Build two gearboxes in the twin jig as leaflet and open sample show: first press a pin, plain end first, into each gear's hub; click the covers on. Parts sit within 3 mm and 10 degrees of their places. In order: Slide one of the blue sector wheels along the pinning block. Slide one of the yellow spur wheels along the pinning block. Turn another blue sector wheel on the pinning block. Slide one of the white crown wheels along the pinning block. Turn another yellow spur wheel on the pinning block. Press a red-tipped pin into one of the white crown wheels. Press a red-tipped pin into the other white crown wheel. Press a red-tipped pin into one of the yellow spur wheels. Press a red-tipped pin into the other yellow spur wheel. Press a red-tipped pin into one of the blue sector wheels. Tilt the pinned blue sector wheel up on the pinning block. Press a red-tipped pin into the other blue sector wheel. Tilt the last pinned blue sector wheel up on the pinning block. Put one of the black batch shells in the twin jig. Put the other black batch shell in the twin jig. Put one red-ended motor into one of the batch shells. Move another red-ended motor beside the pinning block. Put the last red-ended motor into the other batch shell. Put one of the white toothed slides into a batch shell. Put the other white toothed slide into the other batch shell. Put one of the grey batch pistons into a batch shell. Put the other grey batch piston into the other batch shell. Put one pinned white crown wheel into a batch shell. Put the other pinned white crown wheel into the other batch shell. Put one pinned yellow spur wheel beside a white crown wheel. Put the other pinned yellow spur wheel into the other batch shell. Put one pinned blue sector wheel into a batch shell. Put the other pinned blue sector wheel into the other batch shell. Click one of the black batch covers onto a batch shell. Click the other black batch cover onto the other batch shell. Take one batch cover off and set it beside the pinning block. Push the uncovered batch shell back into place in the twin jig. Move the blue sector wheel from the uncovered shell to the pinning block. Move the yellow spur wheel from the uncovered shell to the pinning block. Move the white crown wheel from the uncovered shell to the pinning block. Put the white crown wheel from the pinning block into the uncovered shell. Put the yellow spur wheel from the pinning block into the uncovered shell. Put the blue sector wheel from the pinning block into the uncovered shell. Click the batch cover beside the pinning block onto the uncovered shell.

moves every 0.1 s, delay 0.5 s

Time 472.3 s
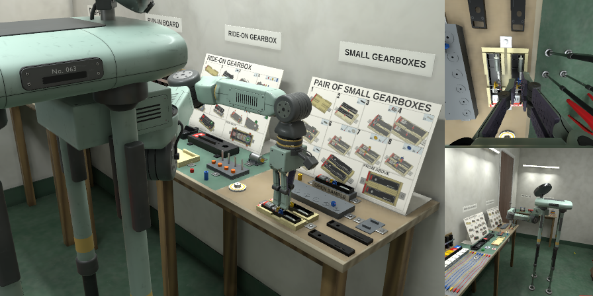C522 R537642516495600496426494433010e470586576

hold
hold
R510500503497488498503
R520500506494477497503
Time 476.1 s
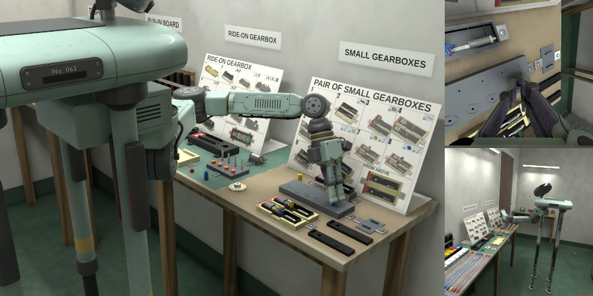C522 R573647527519589458537454419006e475598577

hold
hold
hold
hold
hold
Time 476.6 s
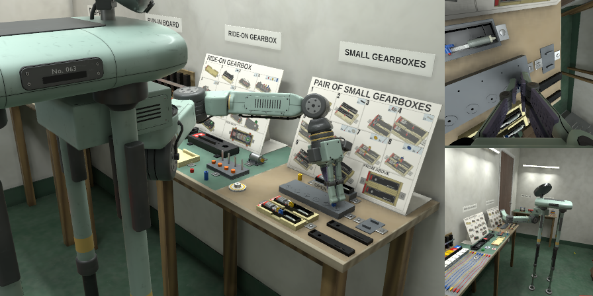C522 R573647527519589458537454419006e475598577

hold
hold
hold
hold
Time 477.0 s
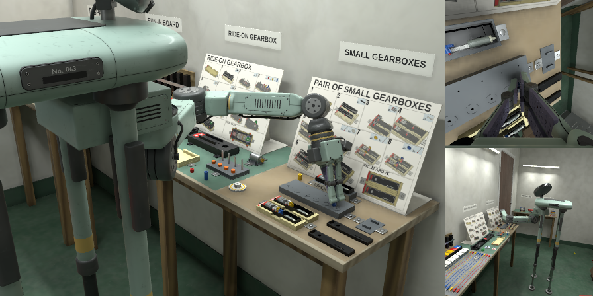C522 R573647527519589458537454419002e475598577

R496490500504507498500
R492482499508515497500
R485481498512523496500
R479486496514528495500
R474491496515532496500e496490500
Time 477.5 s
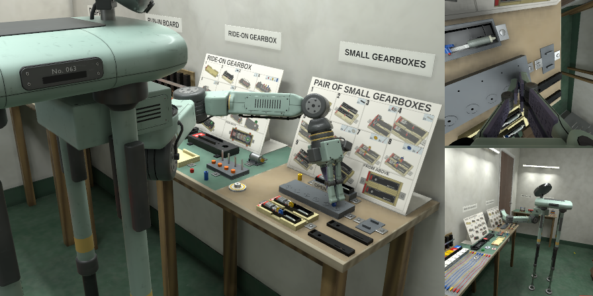C522 R573647527519589458537454419002e475598577

R471495495514533497500e496493500
R471499495513533499500e498491499
R471501495513534500500
R472503495512534501500
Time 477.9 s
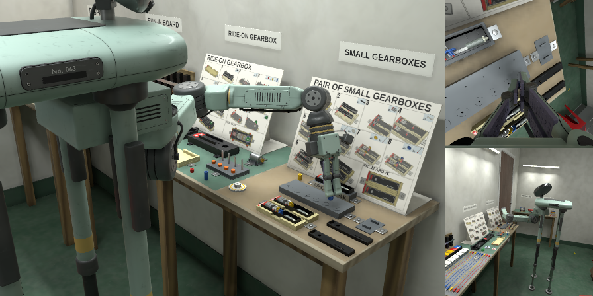C522 R569641526514593466514464408002e475592576

R474507496510532502500
R481513497508528503500
R490517499506521503500
R497512499504512502500
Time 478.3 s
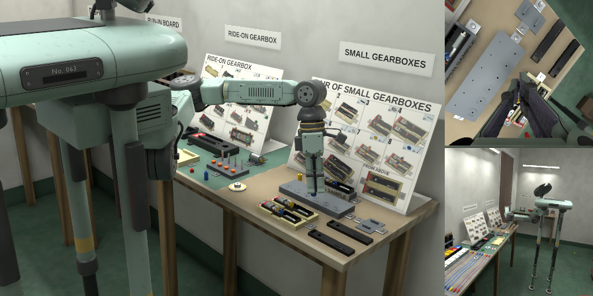C522 R557639524506598481467484407002e473588576

hold
R499500500500501500500
hold
R500500500
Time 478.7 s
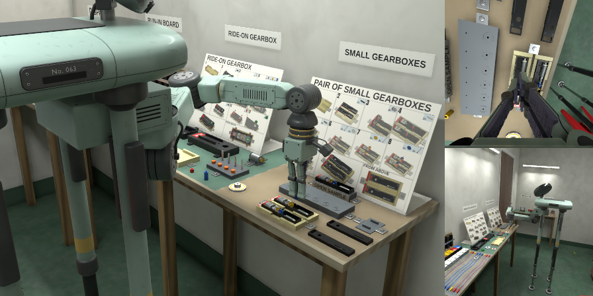C522 R548643522498600494430494428002e474588576

hold
hold
hold
hold
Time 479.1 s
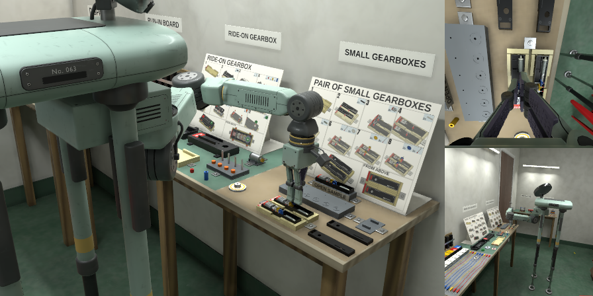C522 R547645522496600497425495434002e475588576

R500502500
R500503500499500501500
R500504500
R500504500500500501500
R500505500500500501500
R500506500
hold
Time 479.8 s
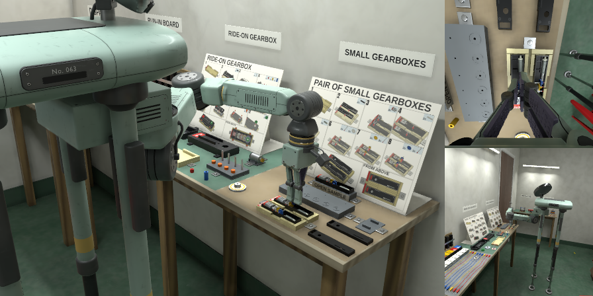C522 R547645522496600496425495434002e475588576

hold
hold
hold
hold
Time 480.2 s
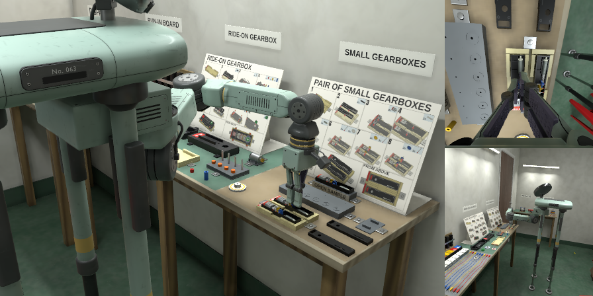C522 R547647522494600496426493434002e476589576

hold
R500500500500500500510
R500500500500500500504
R500498500
R500495500
R500491500
R499486501
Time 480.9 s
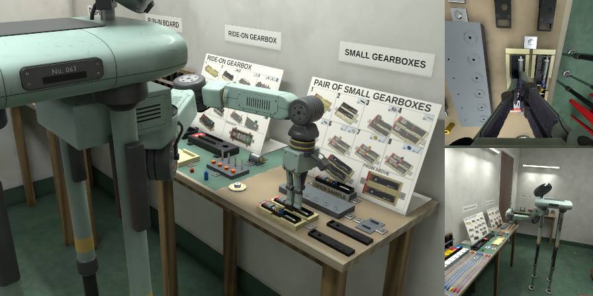C522 R547648522494600496426493434002e476589576

R497483504
R494483508
R491485511
R490489512
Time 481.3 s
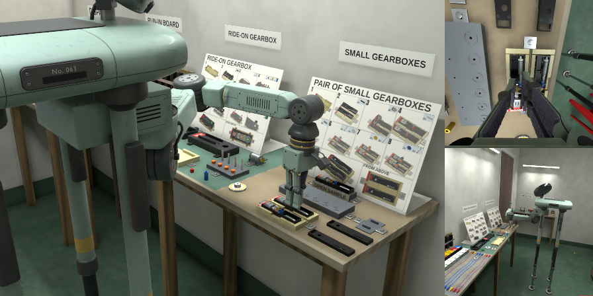C522 R547647522494600496425493434010e476588576

R491494509
R496498505
hold
R500500500
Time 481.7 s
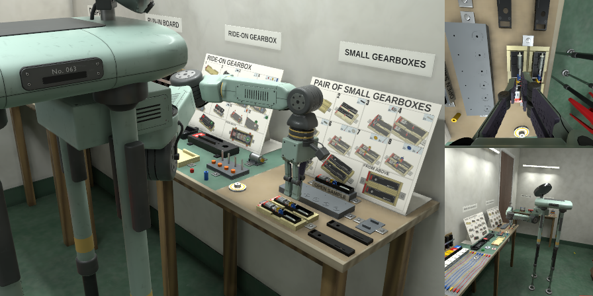C522 R545640525494600496426493434010e472585576

hold
R504500496500500500526
R512500490501500499500
R521500481
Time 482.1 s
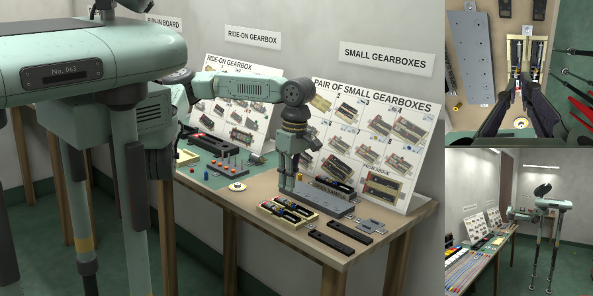C522 R542638528495600495426493434010e468585576

R529500474501500499500
R535500469501501498500
R536500469501501498500
R536499468501501498500
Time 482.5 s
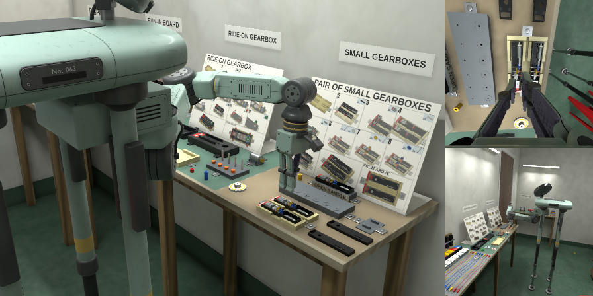C522 R544638526495600496425493434013e471584576

R536499468501500498500
R534500469501500498500
R532501471501501497500
R526504477501501498500
